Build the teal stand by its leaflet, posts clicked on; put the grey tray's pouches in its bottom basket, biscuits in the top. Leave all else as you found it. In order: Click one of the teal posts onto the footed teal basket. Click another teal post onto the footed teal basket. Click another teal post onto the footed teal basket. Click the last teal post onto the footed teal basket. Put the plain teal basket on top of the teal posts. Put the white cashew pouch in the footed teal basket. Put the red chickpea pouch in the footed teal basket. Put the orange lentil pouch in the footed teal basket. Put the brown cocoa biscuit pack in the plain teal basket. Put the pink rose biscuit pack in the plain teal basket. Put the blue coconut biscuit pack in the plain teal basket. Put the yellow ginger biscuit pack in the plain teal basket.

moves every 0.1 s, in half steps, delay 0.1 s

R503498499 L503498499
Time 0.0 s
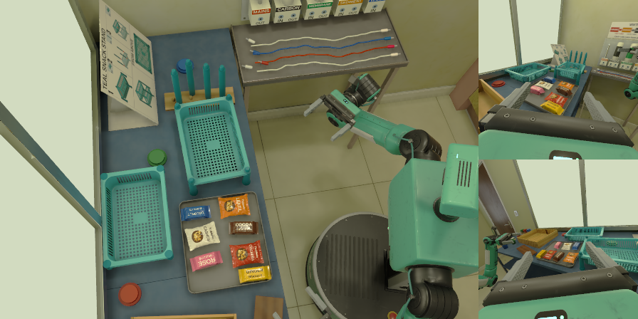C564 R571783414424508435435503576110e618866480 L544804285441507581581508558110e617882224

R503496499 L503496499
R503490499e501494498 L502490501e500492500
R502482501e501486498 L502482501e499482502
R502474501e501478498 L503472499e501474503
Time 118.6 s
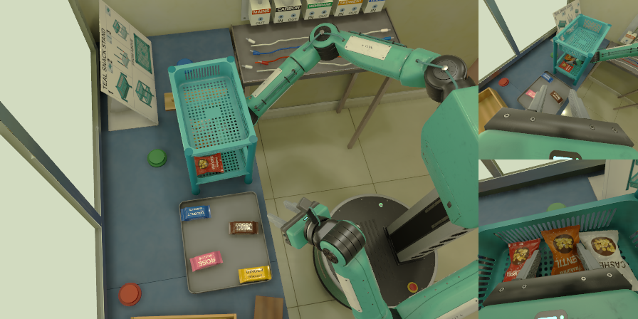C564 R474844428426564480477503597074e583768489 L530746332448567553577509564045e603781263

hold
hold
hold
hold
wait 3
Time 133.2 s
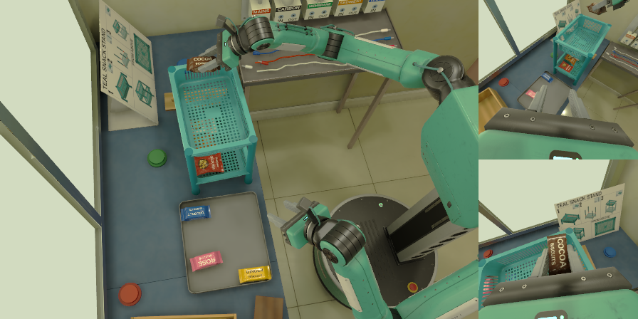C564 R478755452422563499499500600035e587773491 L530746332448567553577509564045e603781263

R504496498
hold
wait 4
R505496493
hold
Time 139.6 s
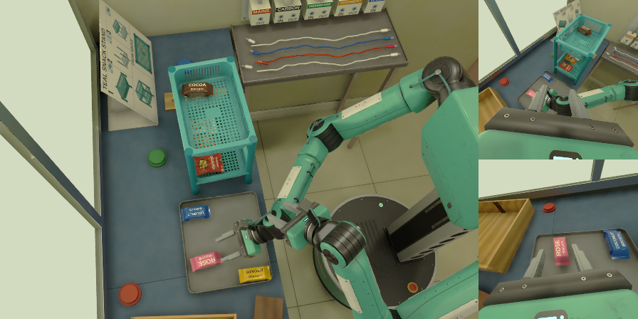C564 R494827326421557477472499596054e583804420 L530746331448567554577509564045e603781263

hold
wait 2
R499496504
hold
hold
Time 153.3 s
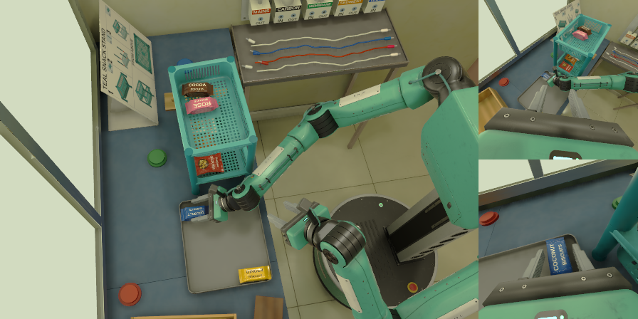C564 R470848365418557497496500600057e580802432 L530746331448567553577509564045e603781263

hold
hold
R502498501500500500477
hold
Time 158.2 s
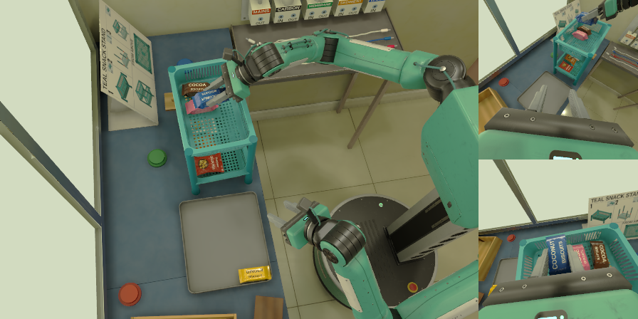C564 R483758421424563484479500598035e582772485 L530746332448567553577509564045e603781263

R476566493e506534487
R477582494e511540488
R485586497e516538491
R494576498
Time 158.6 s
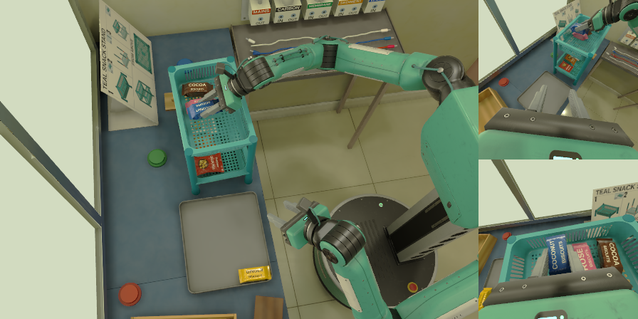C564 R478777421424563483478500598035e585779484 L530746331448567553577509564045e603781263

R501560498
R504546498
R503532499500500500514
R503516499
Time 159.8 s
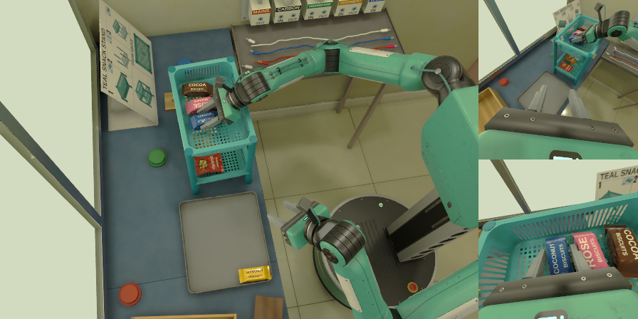C564 R478785421424563483478500598049e588782485 L530746332448567553577509564045e603781263

R513420499
R521404498500500500505
R535402488e477474491
R549418471
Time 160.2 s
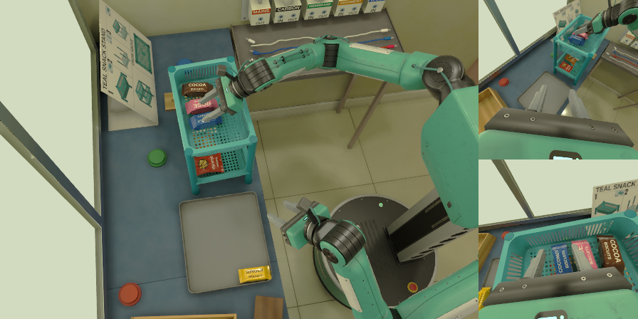C564 R482767420424563483478500598054e584776485 L530746332448567553577509564045e603781263

R553458437502502501500
R551490409501502503500
R549510393499502502500
R549512393499502502500
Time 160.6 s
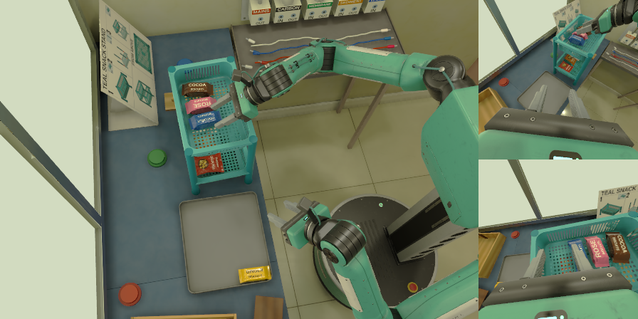C564 R493764401423562484480500598054e579777478 L530746331448567553577509564045e603781263

R549512393e471524426
R551514394500504500500e472526420
R551516394499504502500e475524417
R547520396e480522420
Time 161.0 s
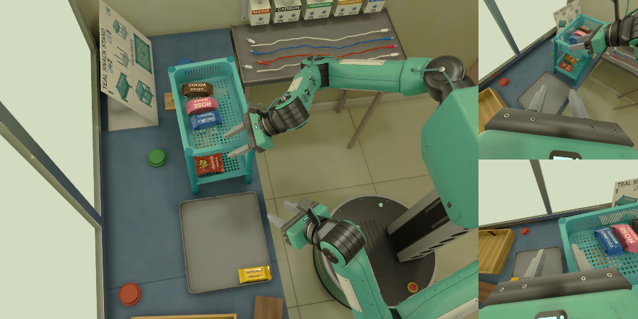C564 R503767379422561486482500598054e574782462 L530746331448567553577509564045e603781263

R546532401501502503500e487524423
R546542405e493528425
R542556410499502502500e503534432
R539566415499502502500e510538436
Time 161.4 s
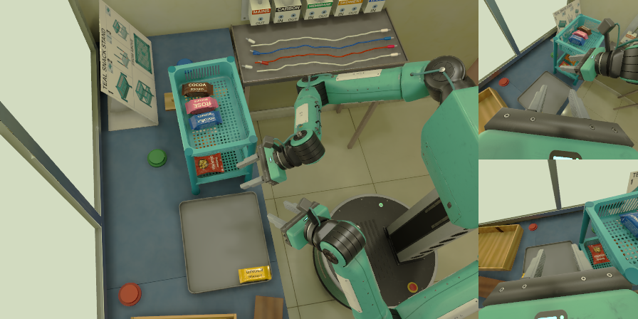C564 R512777359421560487484500599054e572788447 L530746331448567553577509564045e603781263

R537574421
R538578424500502500500
R535576427499504502500
R537578426
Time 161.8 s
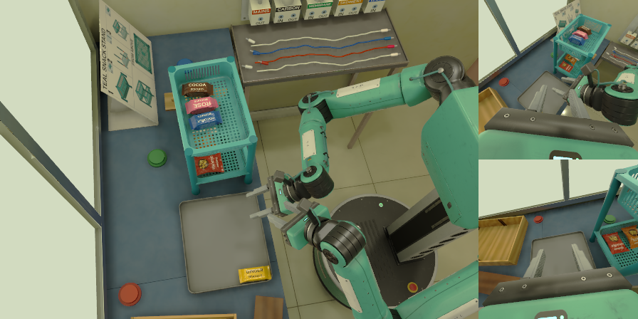C564 R518791345420559488485500599054e576796435 L530746331448567553577509564045e603781263

R535578427501502503500
R535578427
R535576427499502502500
R535576427
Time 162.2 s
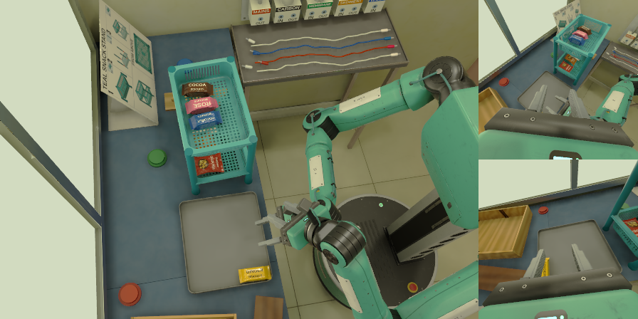C564 R525808329419558490487499599054e581802423 L530746331448567553577509564045e603781263

R534574429499502502500
R533568435
R527552450
R518536466500502500500
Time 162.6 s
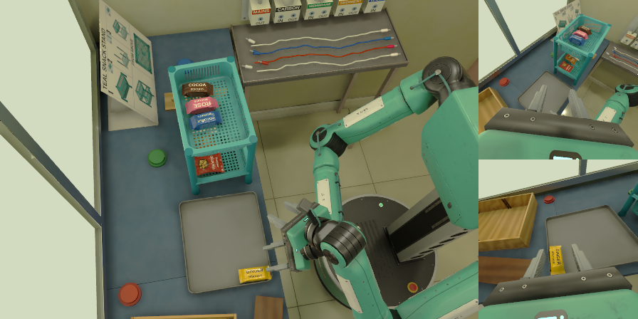C564 R531823315419557491488499599054e586806412 L530746331448567554577509564045e603781263

R510518485
hold
hold
hold
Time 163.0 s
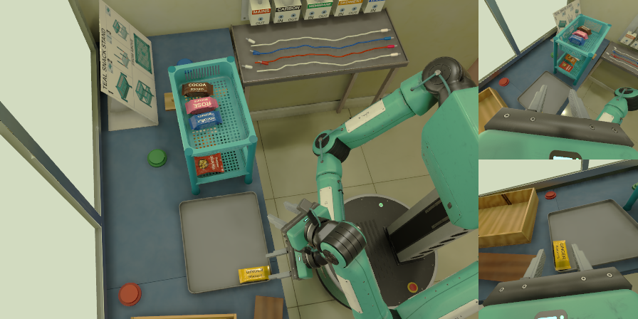C564 R532825313419558491489499599054e587807409 L530746331448567554577509564045e603781263

hold
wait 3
R499498504
hold
hold
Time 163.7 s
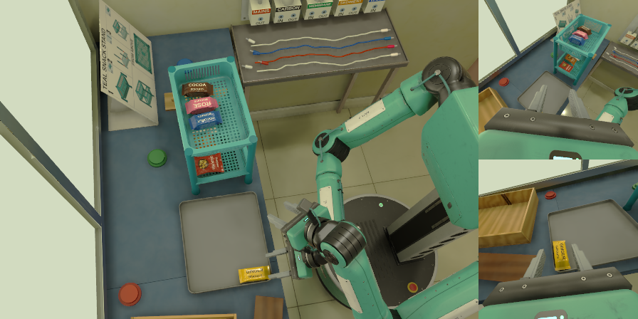C564 R532825314419558491489499599054e587807410 L530746331448567554577509564045e603781263

hold
R490512500
R475528497
R462546496
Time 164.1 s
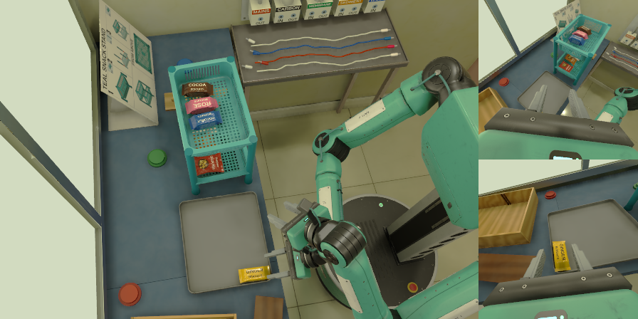C564 R529828313419558491489499599054e587807409 L530746331448567554577509564045e603781263

R456558494
R465562495
R480558498
R493548500
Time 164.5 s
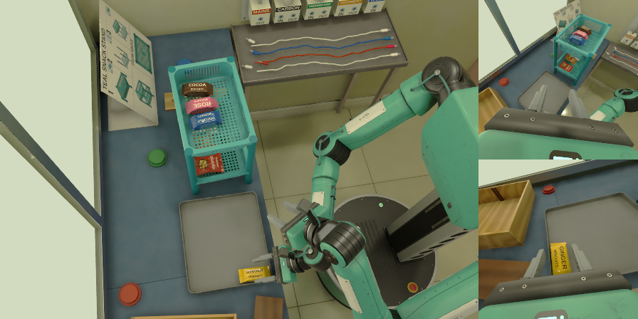C564 R522841312419558492489499599054e588807407 L530746331448567554577509564045e603781263

R497538501
R499522502
hold
hold
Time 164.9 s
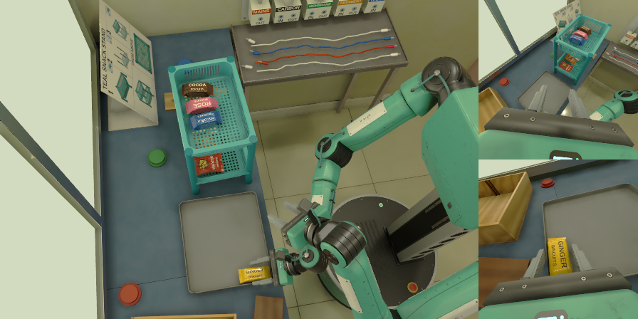C564 R521846312419558491489499599054e590808407 L530746331448567554577509564045e603781263

R502498501499498502476
hold
R502498501500500500500
hold
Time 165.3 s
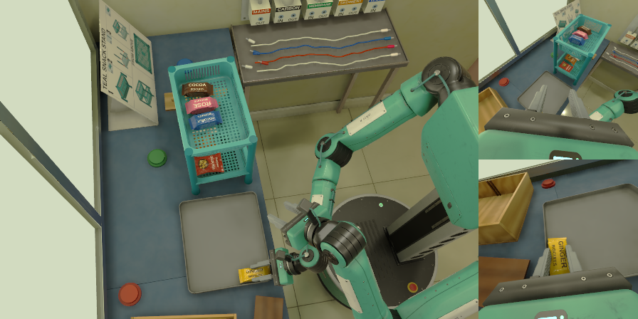C564 R521847312418557491488500599030e590808407 L530746331448567554577509564045e603781263

hold
hold
R502476504
R501454506
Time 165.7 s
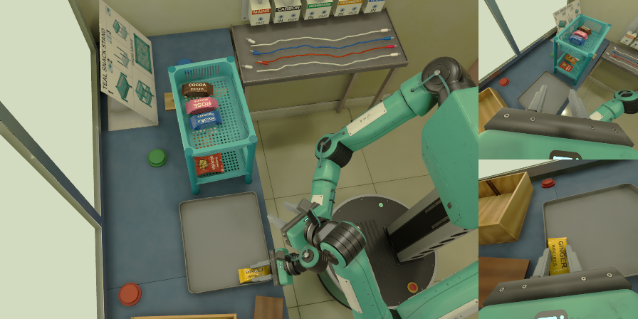C564 R521845312419557491488499599030e589808407 L530746331448567554577509564045e603781263

R498428511500498500500
R495412521
R487404540500494500500e473484542
R482412558500492500500
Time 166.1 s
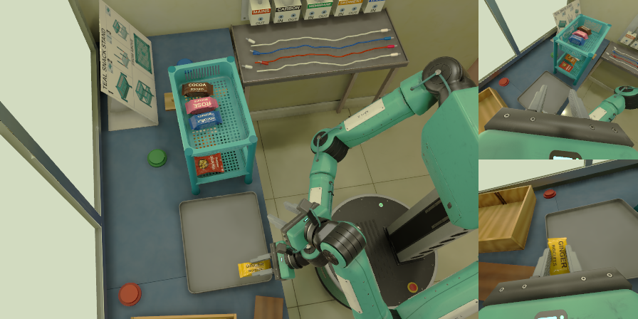C564 R519826317419558488485499599030e584805413 L530746331448567554577508564045e603781263

R477418569501490498500
R475420575501488498500
R474424577501488498500
R475424575500488500500
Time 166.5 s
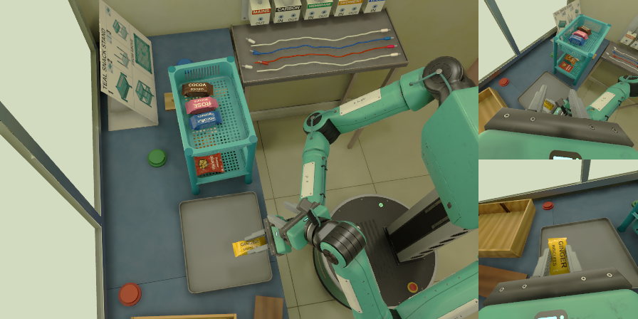C564 R514812331421559483478499598030e579800429 L530746331448567554577509564045e603781263

R475422572500488500500
R476424573501488498500
R475422575501488498500
R475424575501488498500
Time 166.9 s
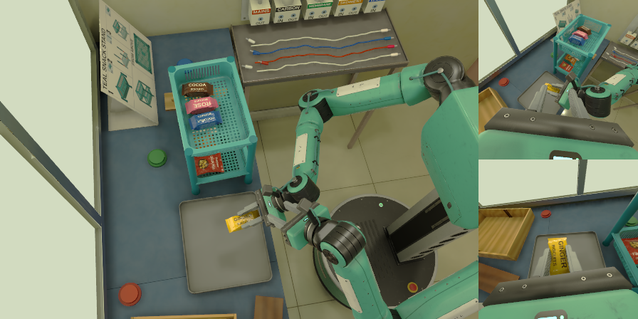C564 R509796346423560476469499595030e574792445 L530746331448567554577509564045e603781263

R475424575501488498500
R476424573499488497500
R477424572498490499500e497460561
R476424573500490500500e501460559
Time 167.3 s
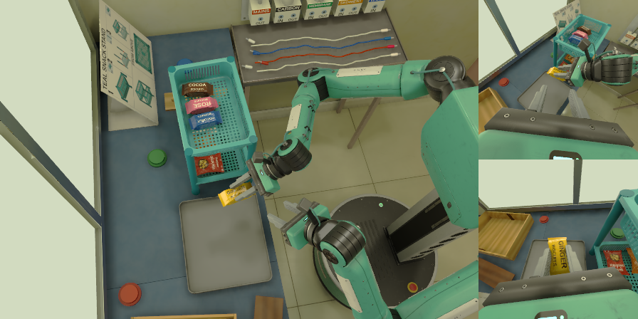C564 R503781362426560470462500592030e573782460 L530746331448567554577509564045e603781263

R475424575501488498500e502456557
R475424575501488498500
R474430580501488498500
R474438584501488498500
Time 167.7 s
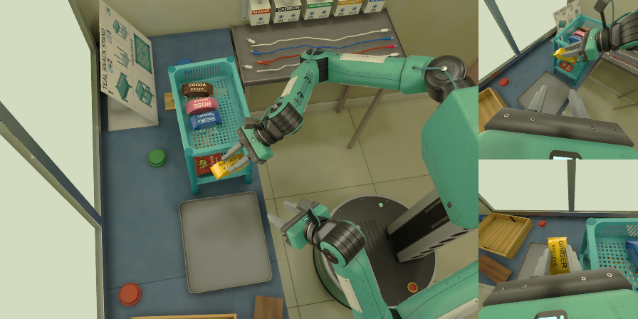C564 R498766378430562464454500589030e574773472 L530746331448567553577509564045e603781263

R472448590501488498500
R471458592501488498500
R470470589500488500500
R471476584500490500500
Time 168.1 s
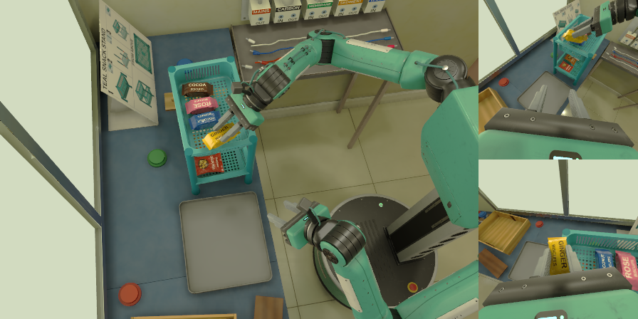C564 R490757399435562457445500584030e579765485 L530746332448567553577509564045e603781263

R479486566501492498500
R488490543500494500500
R495494521
hold
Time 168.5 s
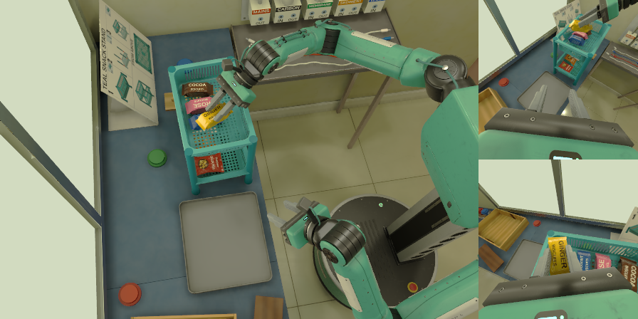C564 R487755408436563455442500582030e582763490 L530746332448567553577509564045e603781263

hold
hold
hold
hold
hold
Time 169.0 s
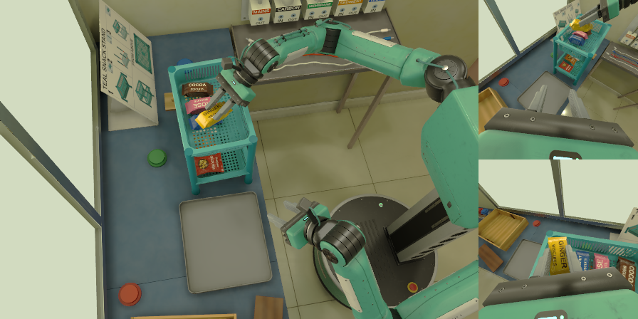C564 R487755408436563455442500582030e582763490 L530746332448567553577509564045e603781263

R505496496
R505496493
hold
hold
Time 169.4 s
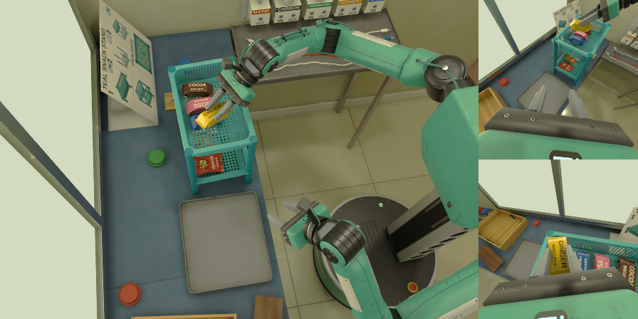C564 R487755407436563455442500582030e582763490 L530746332448567553577509564045e603781263

hold
R499510494
R492526490
R484548484501500498500
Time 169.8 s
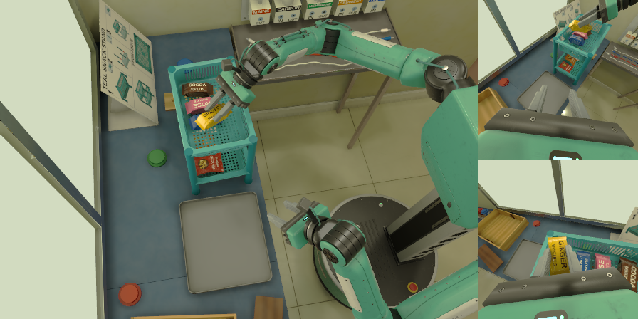C564 R486759406436563455442500582030e582764489 L530746332448567553577509564045e603781263

R479562481e493532475
R482574483
R491578489502500501500
R499568494
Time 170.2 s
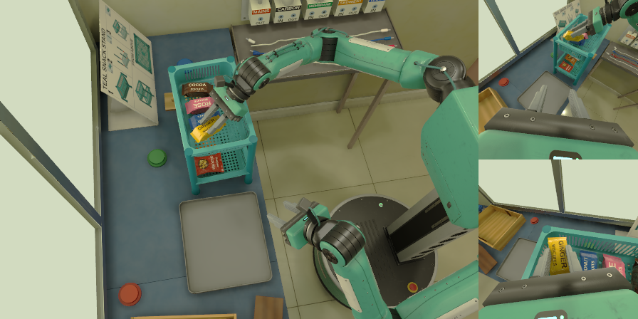C564 R482773403437563456442500582030e582771486 L530746331448567553577509564045e603781263

R502556497
R503542499
R503530499500500500518
R503514499
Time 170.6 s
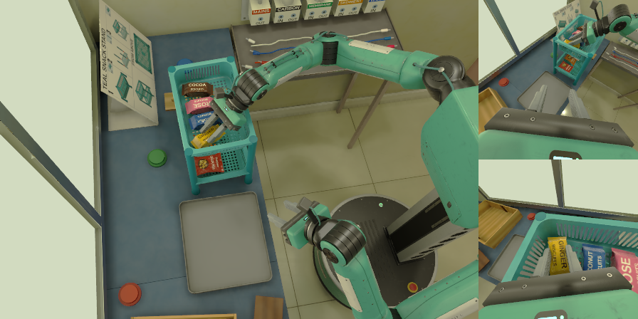C564 R482784403437563455442500582047e584775487 L530746332448567553577509564045e603781263

hold
hold
hold
hold
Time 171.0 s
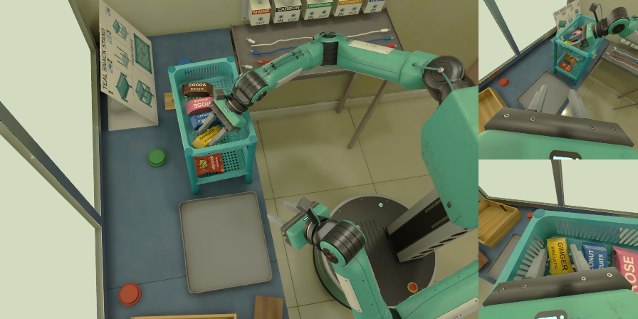C564 R482784403437563456442500582048e585775487 L530746332448567553577509564045e603781263

R504478498
R506458499
R509432501
R515416506
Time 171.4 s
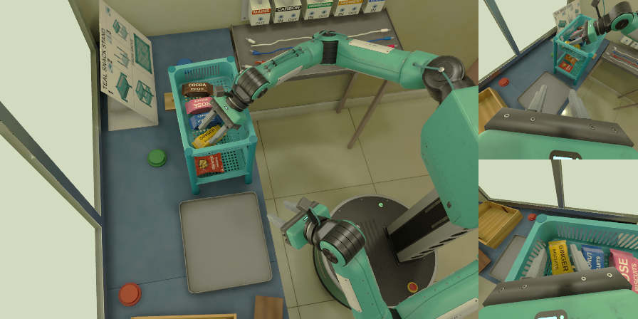C564 R483776404437563455442500582048e583772487 L530746332448567553577509564045e603781263

R531406514500502500500
R547414523500508500500
R570430526500516500500
R586446527500524500500
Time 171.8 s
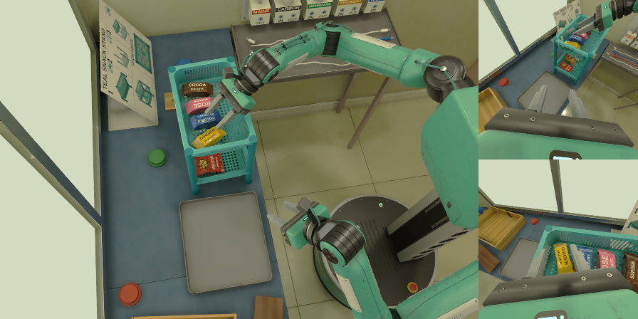C564 R492759408434563459447500585048e585765492 L530746332448567553577509564045e603781263

R594458526500530500500e524486531
R595460524500532500500e519488522
R595460524500532500500
R595460524500532500500
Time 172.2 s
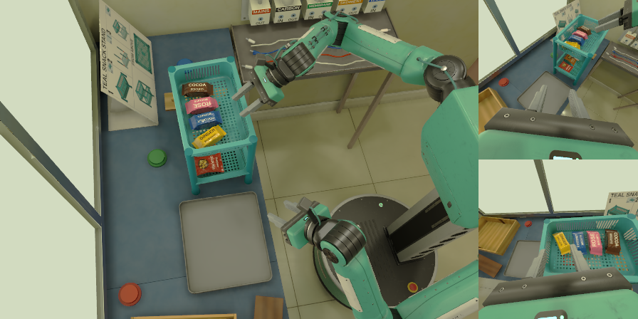C564 R511751414427563475467500594048e590761499 L530746332448567553577509564045e603781263

R591464524500530500500
R583468521500526500500
R565474515501520498500
R544480511501514498500
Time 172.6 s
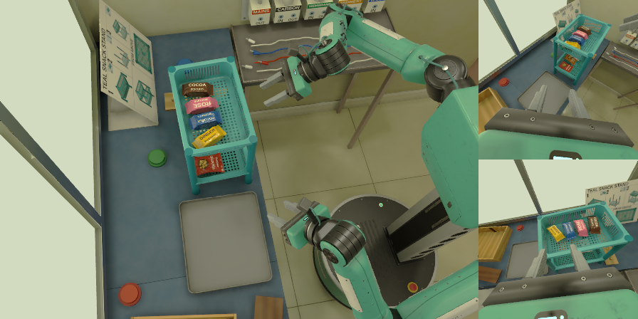C564 R528744418423563489485500599048e591757501 L530746332448567553577509564045e603781263

R524490504501508498500
hold
hold
hold
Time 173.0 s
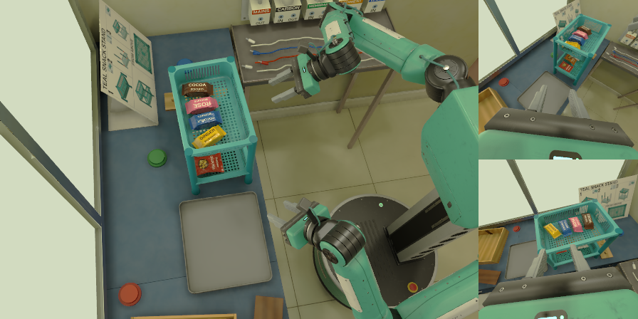C564 R530743419423563492489499599048e590756501 L530746332448567553577509564045e603781263

hold
hold
hold
hold
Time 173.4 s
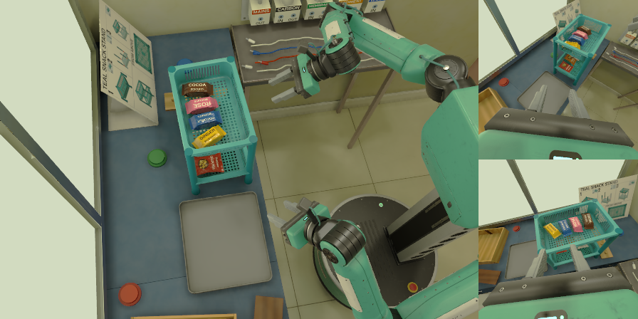C564 R530743419423563492489499599048e590756501 L530746332448567553577509564045e603781263

hold
hold
hold
hold
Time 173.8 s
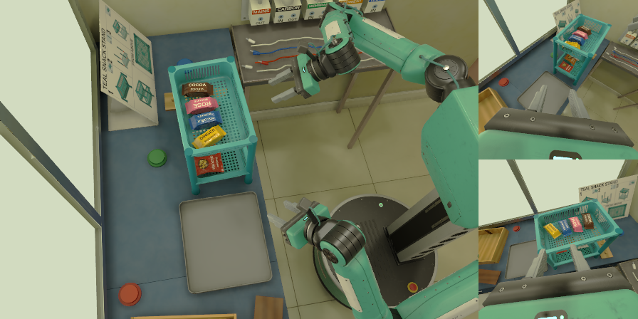C564 R530743419423563492489499599048e590756501 L530746332448567553577509564045e603781263

done
